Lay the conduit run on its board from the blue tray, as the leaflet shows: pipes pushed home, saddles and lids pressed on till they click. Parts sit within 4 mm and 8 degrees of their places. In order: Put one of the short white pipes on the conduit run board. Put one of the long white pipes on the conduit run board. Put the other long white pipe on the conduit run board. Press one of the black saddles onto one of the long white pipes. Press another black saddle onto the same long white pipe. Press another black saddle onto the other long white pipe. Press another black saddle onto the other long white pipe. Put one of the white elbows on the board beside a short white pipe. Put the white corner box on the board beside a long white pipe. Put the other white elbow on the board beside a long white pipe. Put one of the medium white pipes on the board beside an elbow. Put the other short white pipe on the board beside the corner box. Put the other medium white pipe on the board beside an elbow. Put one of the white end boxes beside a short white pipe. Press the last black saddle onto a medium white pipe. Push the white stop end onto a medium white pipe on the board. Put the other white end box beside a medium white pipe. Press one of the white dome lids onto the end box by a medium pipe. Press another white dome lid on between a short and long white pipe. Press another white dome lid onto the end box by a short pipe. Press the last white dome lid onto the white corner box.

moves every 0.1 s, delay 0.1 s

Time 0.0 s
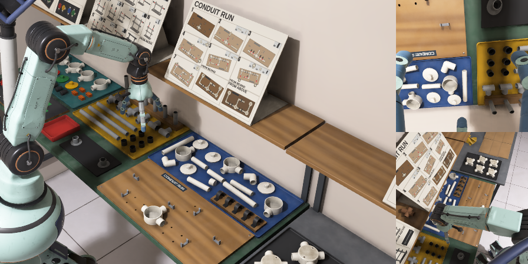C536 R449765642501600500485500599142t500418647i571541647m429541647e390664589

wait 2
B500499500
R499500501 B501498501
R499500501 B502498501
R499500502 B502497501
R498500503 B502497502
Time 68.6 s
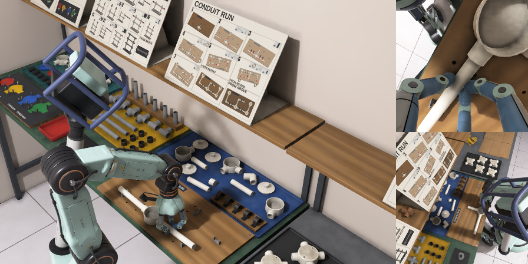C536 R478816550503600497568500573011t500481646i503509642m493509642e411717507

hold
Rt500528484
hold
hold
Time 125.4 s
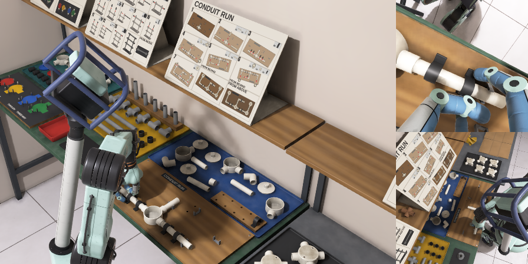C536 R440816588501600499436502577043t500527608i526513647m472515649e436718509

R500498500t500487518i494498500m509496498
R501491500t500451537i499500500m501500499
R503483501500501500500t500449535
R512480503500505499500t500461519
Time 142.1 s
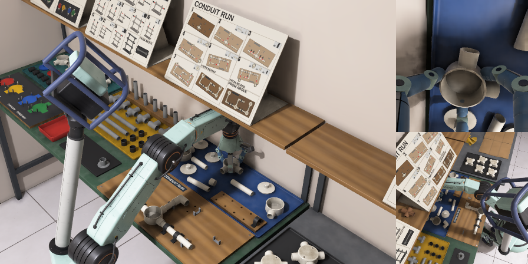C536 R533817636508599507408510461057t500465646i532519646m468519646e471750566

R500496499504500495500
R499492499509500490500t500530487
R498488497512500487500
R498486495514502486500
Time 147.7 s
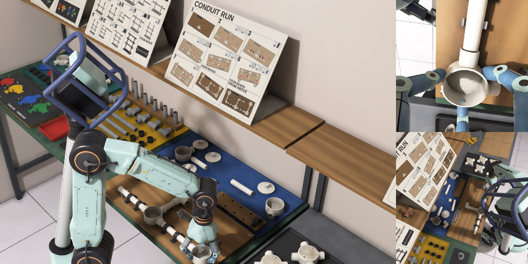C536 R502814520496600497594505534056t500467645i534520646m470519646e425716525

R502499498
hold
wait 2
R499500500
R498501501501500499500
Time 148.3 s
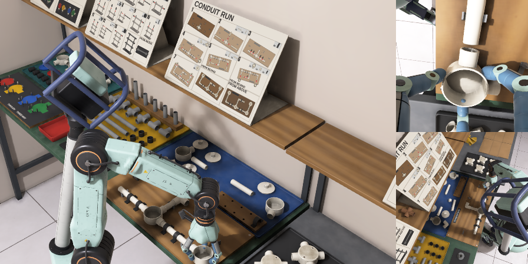C536 R503814518496600497594505534056t500467645i534519646m470519646e426717526

R497501503
R496501504t500526489i458478476
R496500504
R496500504
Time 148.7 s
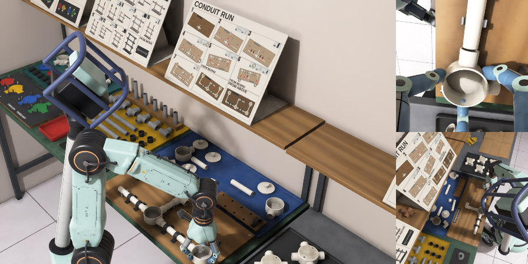C536 R502814520497600498594504534056t500467645i534520646m469519646e424716526

R500500500
hold
hold
hold
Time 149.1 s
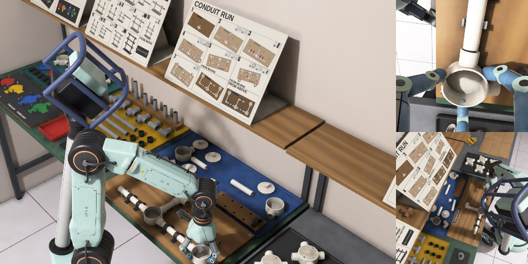C536 R502814520497600497594504534056t500467645i533520646m469519646e424716526

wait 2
R502497498
R505496495
R504497496
hold
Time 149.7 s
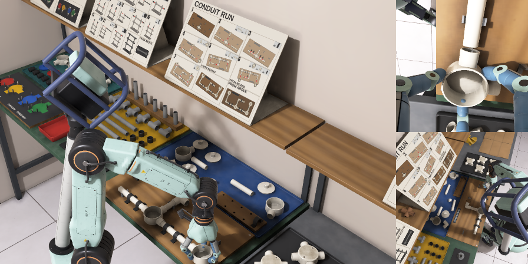C536 R503813519497600498594504534056t500467645i533520646m469519646e425716526

hold
hold
R499501501499500500500
R498502502
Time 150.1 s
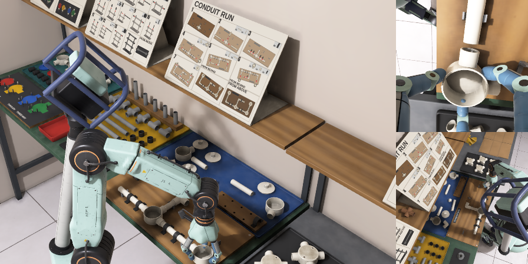C536 R503813518497600497594504534056t500467645i533520646m469519646e425717526

R498502503t501525490i458478476
R497502503
R497501503
R497501503
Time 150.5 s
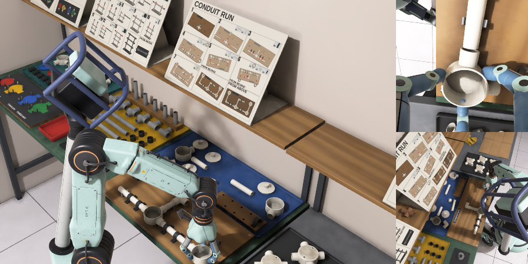C536 R502814519497600497594504534056t500467645i533520646m469519646e424716526

R496500504
R500500500
Rt501525490i458477474m540483478
Rt501525490i459478476
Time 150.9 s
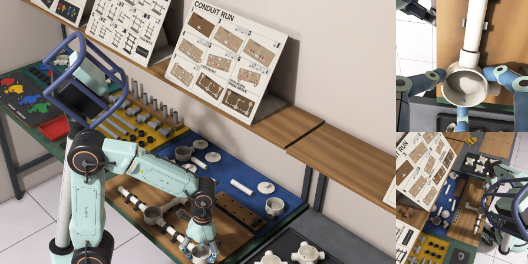C536 R502814520497600497594504534056t500467645i533520646m469519646e424716525

hold
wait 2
R503497498
R505495496501499500500
hold
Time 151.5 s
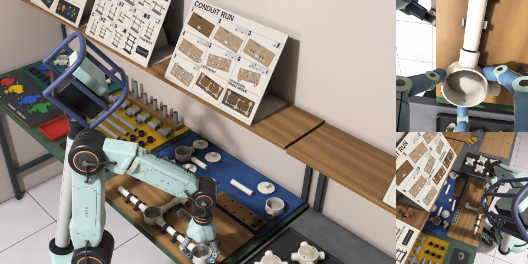C536 R502814519497600497594504534056t500467645i533520646m469519646e424716526

R501499498
hold
hold
hold
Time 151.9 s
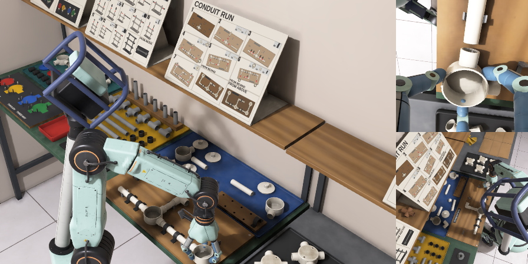C536 R503813518497600498594504535056t500467645i533520646m469519646e425716526

R498502500499500500500t501524491
R497504501
R497504502
R497503503
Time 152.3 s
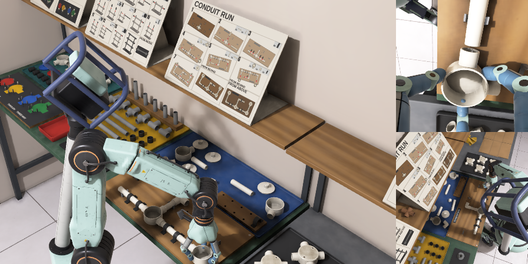C536 R503814519497600497594504535056t500467646i533520646m469519646e425716526

R497501503
R497500504
R496500504
R500500500500500500500t501524491i457477474m539484479
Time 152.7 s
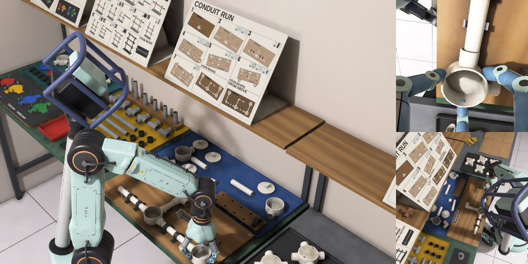C536 R502814520497600496594504535056t500467646i533520646m469519645e424716525

hold
Rt501524491i459477476
hold
hold
hold
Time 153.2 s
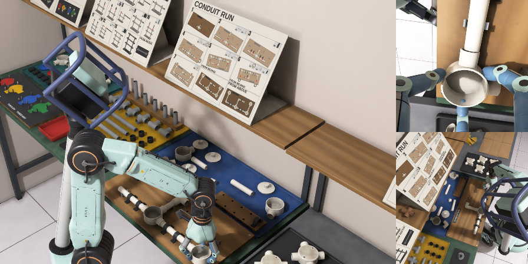C536 R502814520497600496594504535056t500467646i533520646m469519645e424716525

R502499497501500501500
R505497495
R504497496
hold
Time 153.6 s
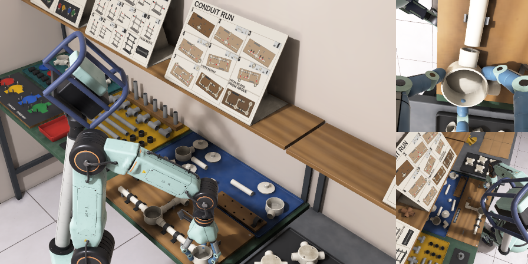C536 R503814518496600497594504535056t500466646i533520646m470519645e425716526

hold
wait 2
R501501502
R502502503t501524491i458479475m539485479
R500502504
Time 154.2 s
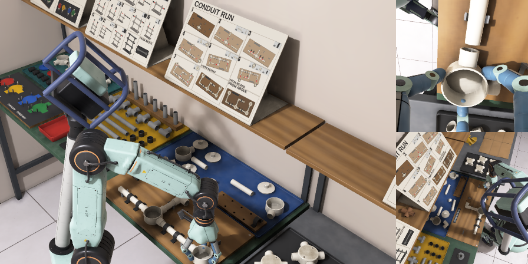C536 R503814518496600497594504535056t500466646i533520646m470519645e425717526

R498502504
R497502503
R496501503
R496500504
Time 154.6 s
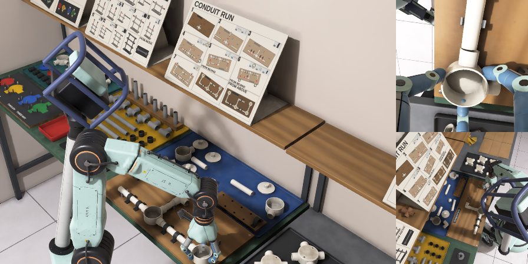C536 R503815520496600497594505535056t500467646i533520646m470519645e425716525

R500500500
Rt501523491i458478474
Rt501523491i458478475
hold
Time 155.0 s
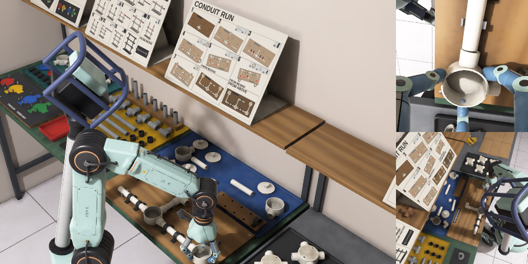C536 R502815520496600497594504535056t500467646i533520646m469519645e425716525

hold
hold
R503497498501501500500
R505495496
hold
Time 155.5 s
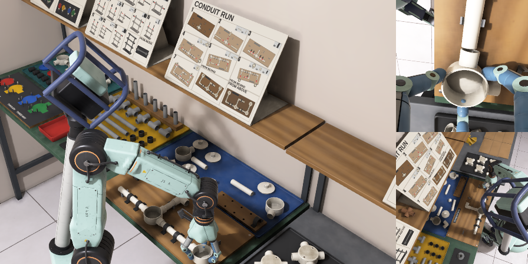C536 R503814519497600498594504534056t500467646i533520646m469519645e425716526

R501499498t501523491m538485480
Rt501523491
R500500500t501523491
Rt501523491
R498501501499500500500t501523491
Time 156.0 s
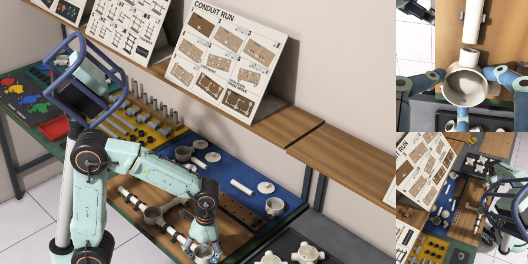C536 R504813519496600498594504534056t500467646i533520646m469519645e426717526

R497503501t501523491
R497503501t501523491
R497502502500499501500t501523491
R497501504t501523491
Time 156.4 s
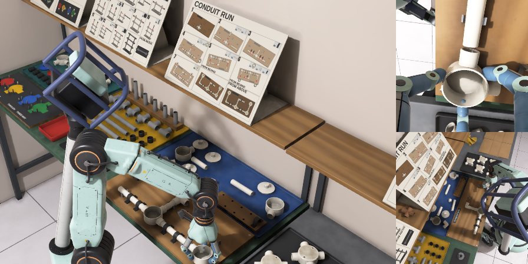C536 R503814519496600497594504534056t500467646i533520646m469519645e425716526

R496501504500500500500t501523491
R496500504t501522491
R500500500t501522492i458477474
Rt501522492i457476473
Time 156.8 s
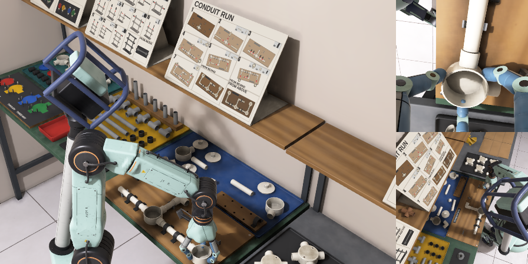C536 R502814520496600497594505535056t500467646i532521646m468520645e424716525

Rt501522492i459477476m539486481
Rt501523492
Rt501523491i459478475
Rt501523491
R500500500t501523491
R501500499t501523491
R502500499t501523492
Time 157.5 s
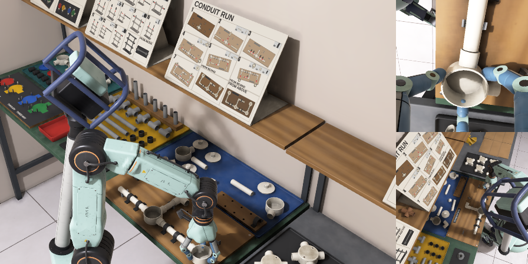C536 R502815520496600497594505534056t500467646i533521646m469519645e425716525

R501501499t501523492
R500502499t501523491
R500503500t501523491
R500503500t501523492m539487481
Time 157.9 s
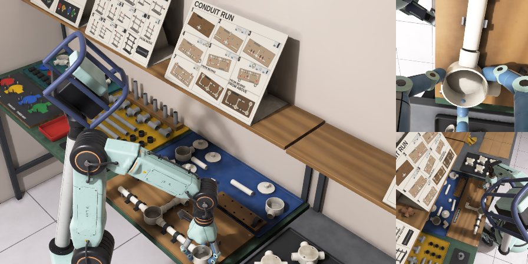C536 R503815519496600497594505534056t500467646i533520646m469519645e425716526

R500500500t501523491
R500499500t501523491
Rt501523491
Rt501523491
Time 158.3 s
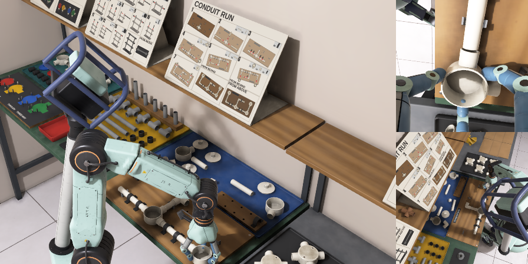C536 R503815519496600497594505534056t500466646i533520645m469519645e425716526

Rt501523491
Rt501523491
Rt501523491
R499500501t501523491
R497500503t501523491
R496500504t501523491
R496500504t501523491
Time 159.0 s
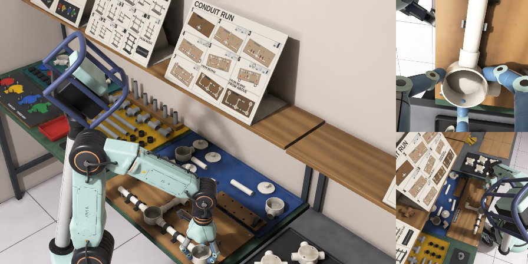C536 R502815520496600497594505534056t500466646i533520645m469519645e425716525

R496500504t501523491
R496500504t501523491
R497500504t501523491
R497500504t501523491
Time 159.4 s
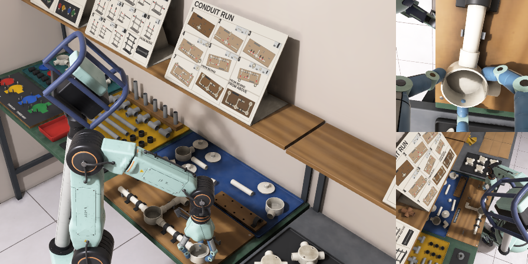C536 R500815522496600497594505534056t500466646i533520645m469520645e423716525

R496500504t501523491i458479476
R496500503t501523491
R500500500t501522491
Rt501522491i459478476
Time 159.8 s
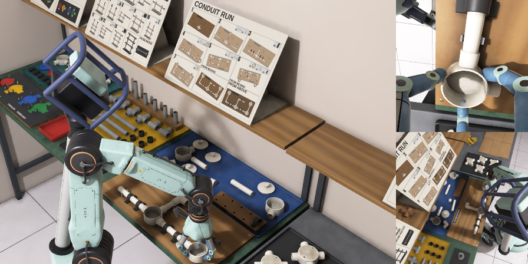C536 R499815523496600497594505534056t500467646i532521645m469520645e422716525

Rt501522491
Rt501523491
Rt501523491
Rt501522491
Rt501519493i463481481m534488484
Rt501508498i483491495m515495496
Rt500499500i500500501m500500501
Rt500497500i502501500m498501500
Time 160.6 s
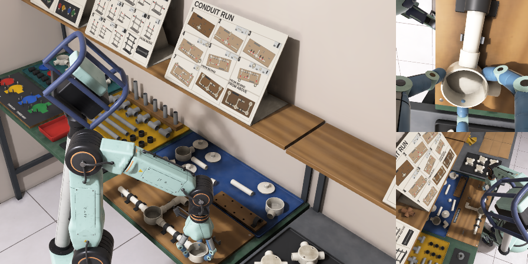C536 R499815523496600497594505534058t500466646i534521646m468520645e422716525

Rt500496500i503502500m497502500
Rt500487500i509505500m492505500
Ri510505500m490505500
Rt500492500i505502500m494503500
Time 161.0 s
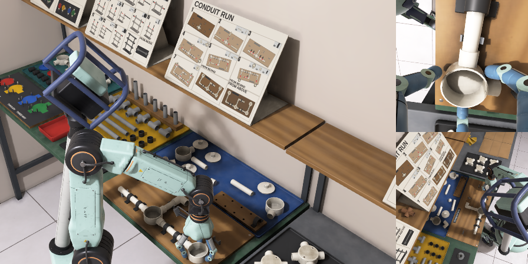C536 R499815523496600497594505534068t500460646i538523646m464522646e422716525

Ri500499500m498500500
hold
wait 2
R500491500t500509500i492495500m508495500
R500481501t500512500i490494500m510494500
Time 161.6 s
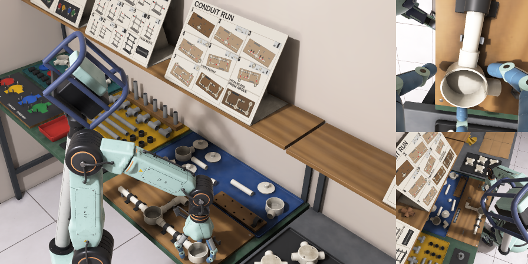C536 R499815523496600497594505534080t500452646i542524646m458524646e422716525

R498478505500498500500t500512500i490494500m510494500
R497482511500495500500t500512500i490494500m510494500
R494490522501490501500t500511500i490494500m510494500
R492497532502486501500t500505500i492495500m509495500
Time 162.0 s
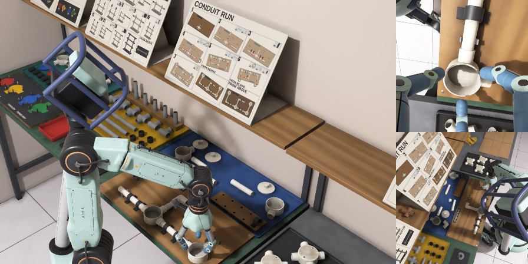C536 R499807525496600497593505538054t500466646i531518646m469518646e418716524

R490500541502482501500t500504500i496498500m504498500
R488501548502479501500t500501500i499500500m501500500
R487501552503477501500t500507498i494496498m506497498
R487502552503477501500t500501500i499500500m500499500
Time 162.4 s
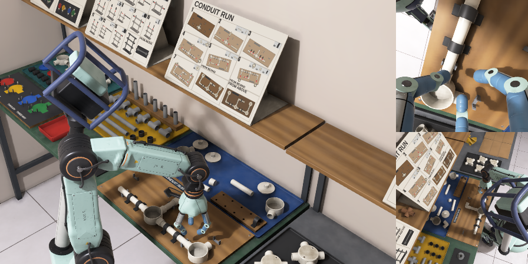C536 R494806543496600498580505560039t500473646i524514646m476514646e418716518

R487502552503477500500t500505499i493496498m506496498
R487501553503477500500t500498501i501501501m499501501
R487501552503477501500t500498501i502501501m499501501
R488502551503478501500
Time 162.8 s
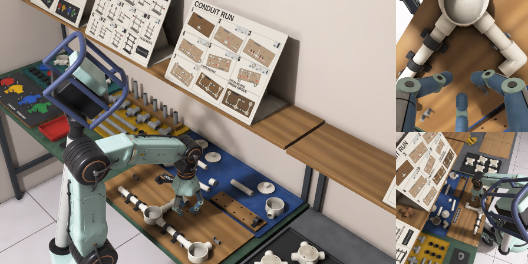C536 R488806566496600499554503584029t500477646i519511645m480511645e425716515

R488502552504478501500
R488501552504477501500
R487502552503477500500
R487503552503478500500
